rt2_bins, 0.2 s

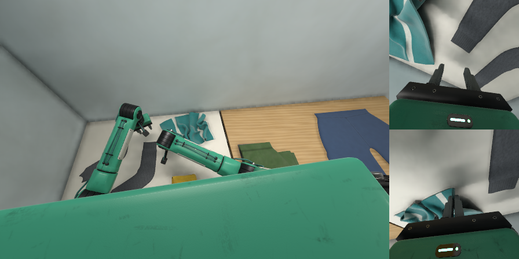R 493 63 854, 30 -3 -95, 17 98 3, 4. L 588 205 917, 19 -1 -98, -31 95 -7, 50. Base. Camera 123 -9 1610, 52 -8 -85, -14 -99 0

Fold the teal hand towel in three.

0 113 124 130 124 110 143 242 148 105 124 128 134 136 138 128 128 128
